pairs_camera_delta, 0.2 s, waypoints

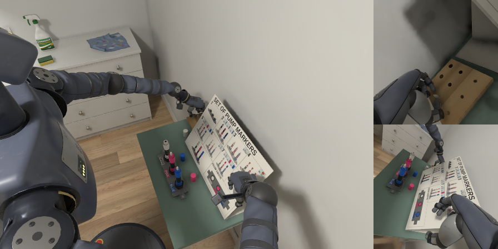R 160 231 772, 3 68 73, -8 -73 68, 45, tips 15 16 124, 23 77 125, 6 77 125, -10 40 66, -22 40 60. L 65 -45 1285, 11 67 73, -99 13 3, 11, tips 17 -29 106, 18 -65 108, 6 -44 74, -10 -40 66, -21 -39 60. Camera 929, -3 -68 -73

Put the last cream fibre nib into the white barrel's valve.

R: position x=+0 y=+0 z=+0 rotation rx=+0.1 ry=-0.2 rz=-0.1 thumb thumb_x=+0 thumb_y=+0 thumb_z=+0 index index_x=+0 index_y=+0 index_z=+0 middle middle_x=+0 middle_y=+0 middle_z=+0 ring ring_x=+0 ring_y=+0 ring_z=+0 little little_x=+0 little_y=+0 little_z=-1 | L: position x=+0 y=+0 z=+0 rotation rx=+0.1 ry=-0.1 rz=+0.0 grip=+1 thumb thumb_x=+0 thumb_y=+0 thumb_z=+0 index index_x=+0 index_y=+0 index_z=+0 middle middle_x=+1 middle_y=+0 middle_z=-1 ring ring_x=+0 ring_y=+0 ring_z=-1 little little_x=+1 little_y=+0 little_z=-1
